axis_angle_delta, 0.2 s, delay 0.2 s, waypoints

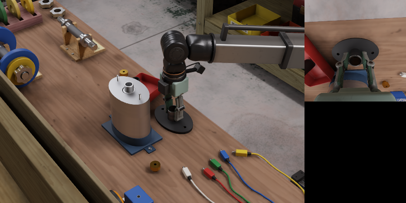R 763 -403 33, 0 0 -100, 0 100 0, 36. Camera 1491 504 1011, -45 -63 -63, -80 60 -2

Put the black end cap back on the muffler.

position: 0.0 0.0 1.4; rotation: 0.14 0.55 -0.82 0.2; gripper: 2.7
